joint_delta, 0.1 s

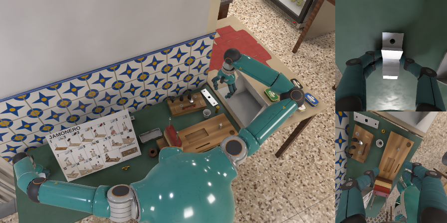R joints 104 103 -76 111 -67 98 7, 359 -398 347, 0 1 -100, -90 -43 -1, 52, tips 0 -35 145, 12 34 146, -12 34 146. L joints 67 74 -92 49 -65 62 -112, 455 612 16, 0 1 -100, -8 -100 -1, 33, tips 0 26 145, 12 -24 146, -12 -24 146. Torso joints 482. Base. Camera -273 183 1336, 52 -23 -82, -41 -91 -1

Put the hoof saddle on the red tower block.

R501500501500500501501501t500500500i500500500 L499499499500499499501484t500475490i500519494m500520493 B500500500
